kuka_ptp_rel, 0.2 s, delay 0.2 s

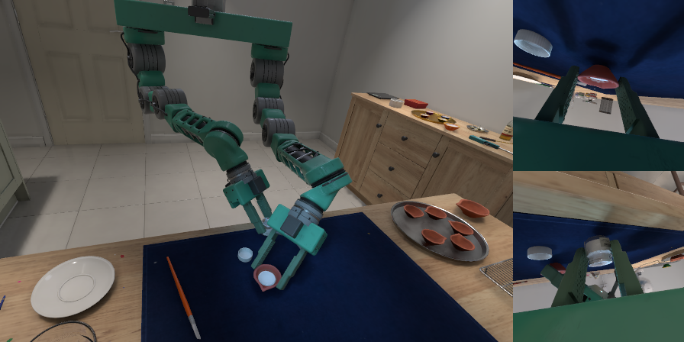R joints -34 31 57 10 34 -70 -2, 616 238 25, 40 53 -75, -79 61 1, 34. L joints 10 39 30 35 62 -89 -27, 758 227 23, 53 -49 -70, 67 74 -1, 55. Torso joints 61. Base. Camera 1109 142 464, -87 8 -49, 3 99 12

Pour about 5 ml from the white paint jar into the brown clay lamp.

R: PTP_REL {A1 -0.02, A2 -0.36, A3 0.29, A4 0.09, A5 0.00, A6 -0.05, A7 0.05}
R: GRIP(28.0)
L: PTP_REL {A1 -0.01, A2 -0.16, A3 0.10, A4 0.09, A5 0.01, A6 -0.05, A7 0.06}
L: GRIP(50.0)
